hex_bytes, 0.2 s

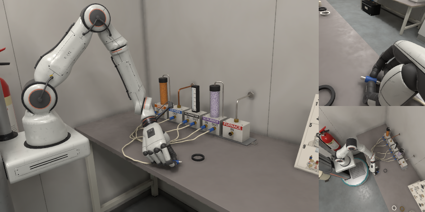R 36 543 962, 48 87 -6, -13 0 -99, 0, tips 25 53 153, 27 81 156, 9 62 92, -14 58 82, -31 58 74. Base. Camera 549, -2 29 96, 100 5 0

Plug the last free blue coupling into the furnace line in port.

92874577E89A7F87DBFFF7F079B8457F18458418008067F380580B7EC7F98087EA800800800
